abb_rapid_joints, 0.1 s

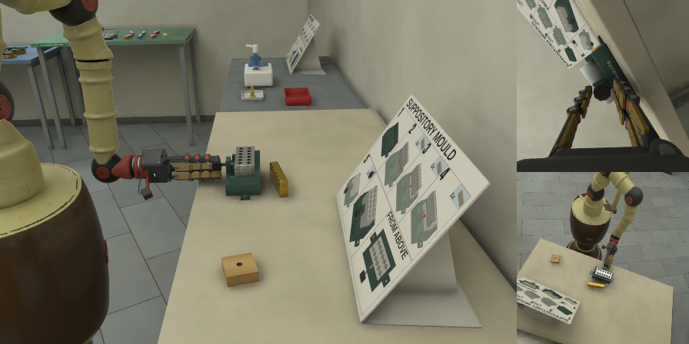R joints -47 15 79 90 -114 92 126, 492 122 934, 95 -33 0, 17 49 -85, 43. Torso joints 261. Base. Camera 280 -896 1426, 28 85 -45, 95 -33 -2
MoveAbsJ [-46.7,14.9,79.2,90.3,-114.2,91.7,125.6], vmax, fine, tool0;
g_MoveTo 43.3;
Set_torso [261.4];
Set_base [0.0,0.0,0.0];

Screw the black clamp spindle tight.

MoveAbsJ [-46.6,19.0,74.4,93.2,-114.3,93.2,100.4], vmax, fine, tool0;
Set_base [0.0,0.1,0.0];
